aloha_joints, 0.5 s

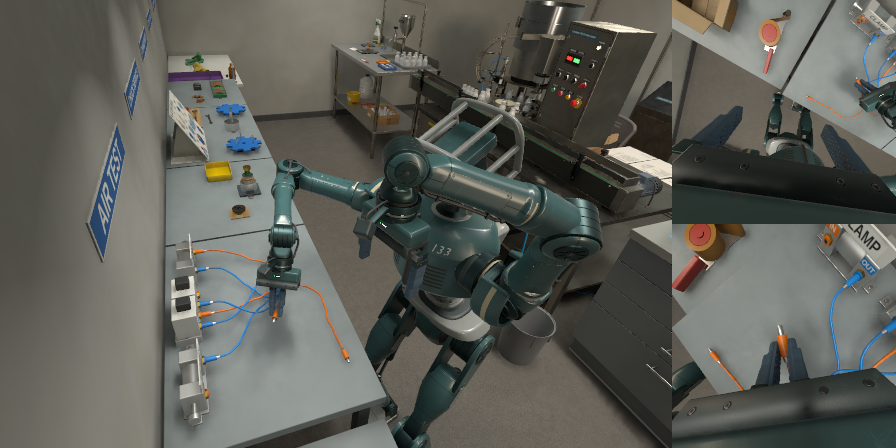R joints 101 59 -102 119 -92 61 15, 456 -172 147, 30 31 -90, 73 -68 1, 12. L joints 160 17 -130 70 -28 107 -142, 392 139 501, 0 0 -100, 0 -100 0, 110. Torso joints 400. Base. Camera 777 482 952, -50 -64 -58, -81 59 5
[2.790, 0.300, -2.265, 1.223, -0.482, 1.873, -2.475, 1.00, 1.770, 1.025, -1.772, 2.077, -1.611, 1.068, 0.254, 0.10, 0.400, 0.000, 0.000, 0.000]

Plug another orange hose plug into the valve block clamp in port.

[2.791, 0.303, -2.266, 1.233, -0.483, 1.867, -2.473, 1.00, 1.790, 1.193, -1.812, 2.025, -1.696, 1.101, 0.407, 0.00, 0.402, 0.000, 0.000, 0.000]
